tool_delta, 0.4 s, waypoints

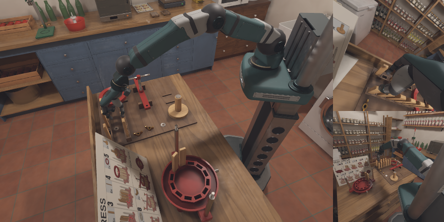R -249 587 554, 15 98 -11, -99 13 -10, 22, tips 15 21 125, 16 72 126, 6 44 74. Base. Camera 774, -3 71 70, 100 5 0

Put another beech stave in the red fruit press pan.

R427581486481473473501t500500500i500500500m500500500 B500500500
